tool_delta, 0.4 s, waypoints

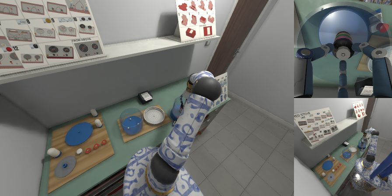R 322 610 566, 1 100 0, -100 1 -10, 45, tips 0 -30 146, 27 15 146, -27 15 147. Base. Camera 1623, 0 69 73, 100 0 0

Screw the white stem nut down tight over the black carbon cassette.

R500500501500499421474t500514500i488493500m512493500 B500500500
